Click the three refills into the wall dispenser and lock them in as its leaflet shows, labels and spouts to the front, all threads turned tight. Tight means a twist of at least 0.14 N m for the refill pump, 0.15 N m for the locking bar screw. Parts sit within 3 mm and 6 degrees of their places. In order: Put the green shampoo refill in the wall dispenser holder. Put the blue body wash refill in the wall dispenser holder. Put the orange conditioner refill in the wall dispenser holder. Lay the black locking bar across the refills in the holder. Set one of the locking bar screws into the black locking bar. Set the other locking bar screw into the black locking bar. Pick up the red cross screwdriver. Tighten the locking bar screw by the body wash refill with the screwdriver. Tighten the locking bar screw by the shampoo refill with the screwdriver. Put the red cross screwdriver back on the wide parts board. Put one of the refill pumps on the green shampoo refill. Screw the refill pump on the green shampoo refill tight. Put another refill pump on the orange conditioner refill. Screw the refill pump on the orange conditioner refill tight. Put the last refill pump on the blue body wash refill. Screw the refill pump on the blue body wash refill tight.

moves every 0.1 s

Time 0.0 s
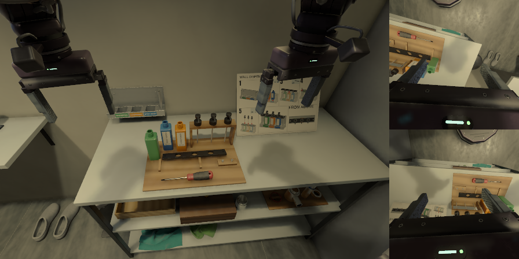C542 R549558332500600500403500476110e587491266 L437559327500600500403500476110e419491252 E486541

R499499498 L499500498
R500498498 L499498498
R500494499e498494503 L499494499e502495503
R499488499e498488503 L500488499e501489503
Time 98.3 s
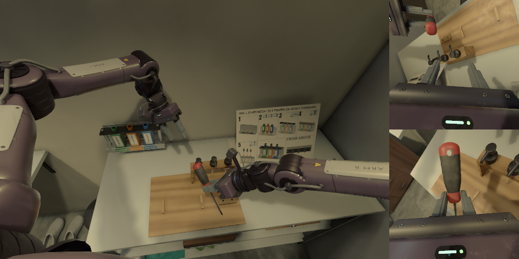C548 R509648318431570517556536575026e605553269 L486627353545581462421556525056e416547316 E516547

R512478505501480506500e504498496 L540489449473495491500e511510505
R511487505500487504500 L534493457481497494500e506512504
R508495504500494502500 L528497466489498496500e502513501
L520501475494499498500
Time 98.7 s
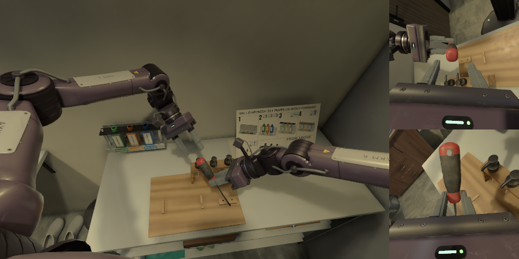C548 R513643321426567506540538583026e607552267 L500625336553565446425566507056e417552317 E516547

R501500499 L512503484
R500500499500500500500 L506502492
hold
hold
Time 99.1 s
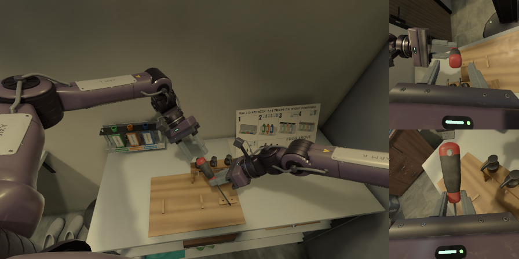C548 R514643321426567505540538583026e607552268 L502626334553565445425566506056e416554317 E516547

hold
hold
hold
L503504494499500499500
L507510490
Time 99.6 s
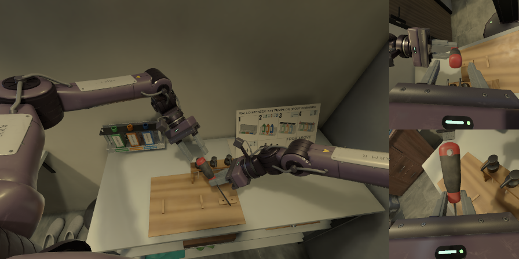C548 R514643321426567505540538583026e607552268 L502627334553564445426567505056e416555317 E516547

L511514487500499499500
L513516485500499499500
L513516484
L513514485
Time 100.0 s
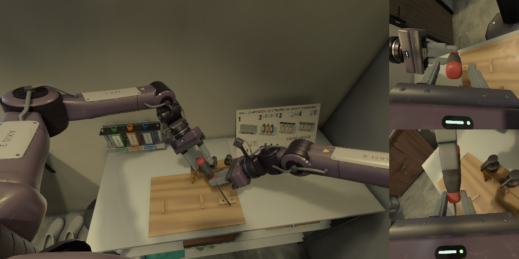C548 R514643321426567505540538583026e607552268 L507634328554563445426567504056e417561316 E516547

L511511488
L509509490500500500460
L506506492500500499460
L504504494500500500460
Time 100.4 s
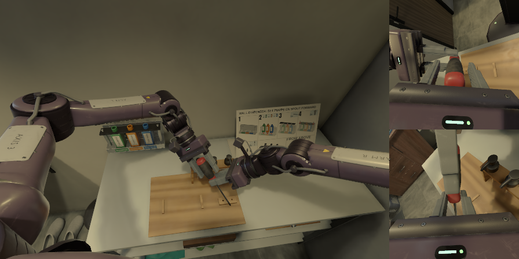C548 R513643321426567505540538583026e607552268 L511638324554563444427568504056e418564316 E516547

hold
L500500498500500500460
L499500499500500500466
hold
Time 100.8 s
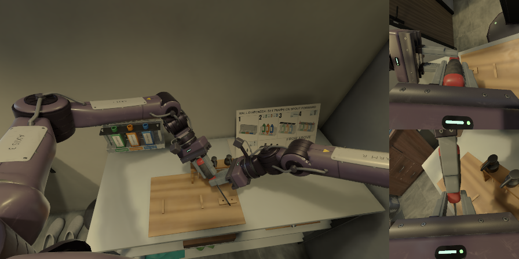C548 R513643321426567506541538583026e607552268 L512639323554563444426568504029e418565316 E516547

hold
hold
hold
R500499498500500500530
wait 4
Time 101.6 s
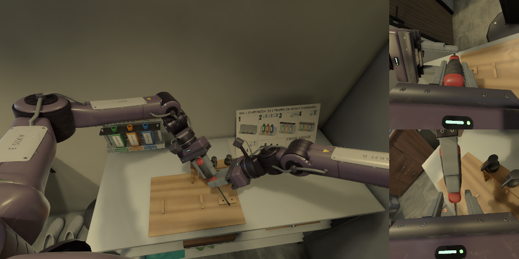C548 R513643321426567505541539583050e607552268 L512639323554563444426567504029e418565316 E516547

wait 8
R500500499
hold
hold
hold
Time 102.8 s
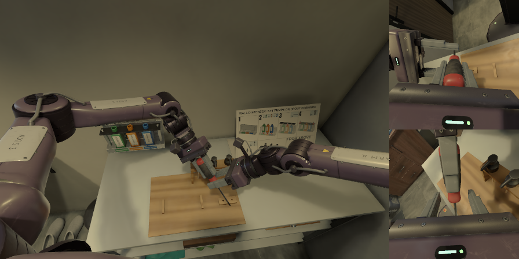C548 R513643321426567505541539583056e607552268 L512639323554563444426567504029e418565316 E516547

R508492498 L494495506
R516484498 L487491515501499501500
R523479497 L479488524502498505500
R526476496 L473485530504496509500e503477505
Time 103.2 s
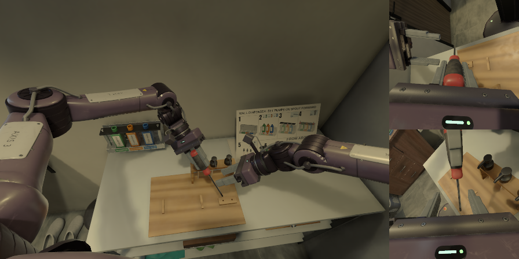C548 R521636320426567506541538583056e611548263 L505635332552567447423564504029e418561317 E516547

R528475497 L468482538506493514500e504471505
R526477497 L464481542509490519500
R519482497 L463480543511488521500
R512487498 L462480544512486522500e510466501
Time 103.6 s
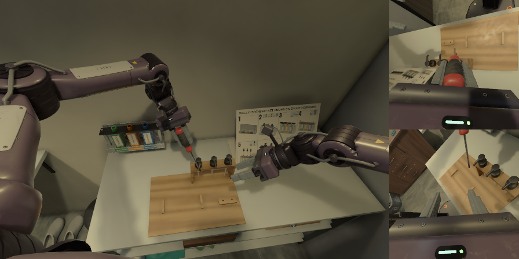C548 R531627319426567506541538583056e616542255 L489626351538586465408540497029e417548317 E516547

R506494499 L462481545512485521500e514468502
R502498499 L461479546513485520500e514476502
L461481545514485520500e515474500
L461481545515485518500e516476500
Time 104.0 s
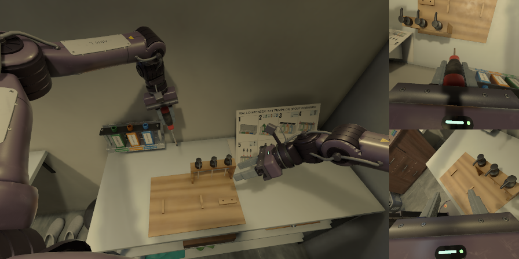C548 R532627319426567505541539583056e616542254 L472619372515598490403513480029e421535316 E516547

L463481544515486515500e515485501
L465484540512489512500e517493503
L471488533508493508500e519499505
L477493527505496504500e519503506
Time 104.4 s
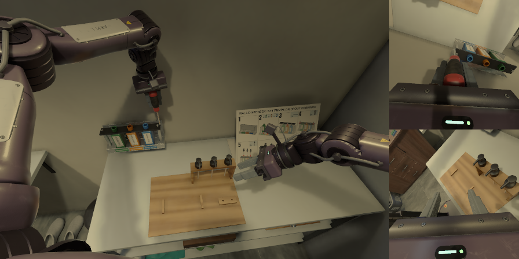C548 R532627319426567505541538583056e616542254 L458612389501600506406503467029e426531317 E516547

L485500517503498502500e515505505
L492504509
L496503502
hold
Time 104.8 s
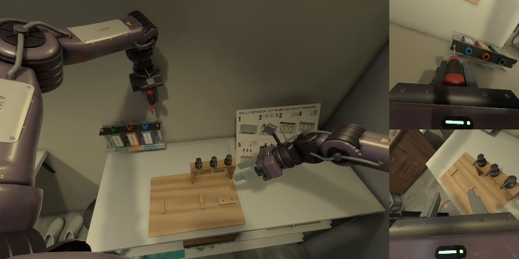C548 R532627319426567505541539583056e616542254 L454614393499600508406502467029e429532318 E516547

hold
hold
L501503498
L502506498
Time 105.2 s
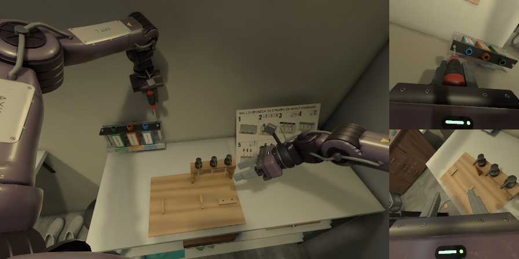C548 R532626319426567505541538583056e616542254 L455615394499600508406502466029e429532318 E516547

L502506497
L501505497
L500504497
L499502497499503501500
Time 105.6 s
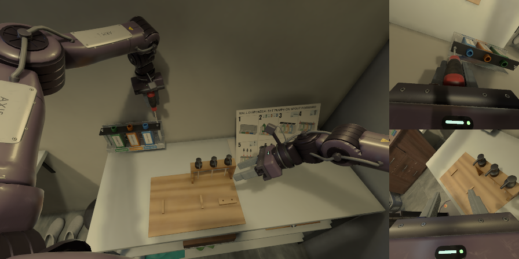C548 R532627319426567505541539583056e616542254 L455617393499600508406502467029e429534318 E516547

L499501497499524502500
L500500497500547504500
L499500497500556505500
L499500497499557504500e507499501
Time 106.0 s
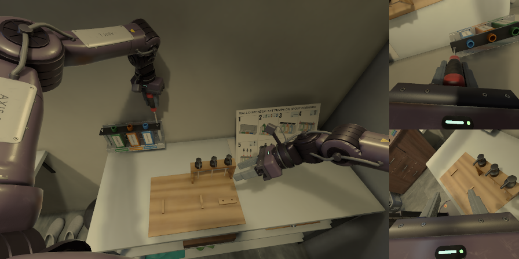C548 R532627319426567505541538583056e616542254 L455618393499600508406496535029e429532318 E516547

L498499497499557505500e506503502
L499500497499557505500
L498500498499557504500e505501501
L498500498500554504500e504506503
